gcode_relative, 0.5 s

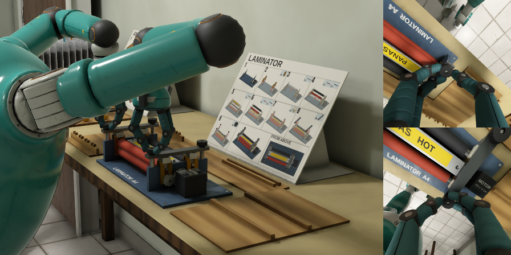R 345 -115 913, 1 1 -100, 58 -81 0, 12, tips 0 -16 145, 12 10 145, -12 17 146. L 348 154 912, 0 0 -100, -60 80 0, 12, tips 0 16 145, 12 -18 147, -12 -8 145. Base. Camera -274 -1378 1308, 48 84 -24, 87 -50 0

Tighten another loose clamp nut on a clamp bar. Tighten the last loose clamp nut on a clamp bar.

T1 G91 G1 X0.5 Y-0.2 Z-0.2 A0.2 B0.1 C-19.5 S0.0
T1 M100 (thumb) 0.0 1.1 -0.7
T1 M100 (index) 0.0 1.2 1.2
T1 M100 (middle) 0.0 -3.1 -1.2
T2 G91 G1 X0.0 Y0.0 Z0.0 A0.0 B0.0 C0.0 S0.0
T2 M100 (thumb) 0.0 1.3 -0.1
T2 M100 (middle) 0.0 -0.9 1.2
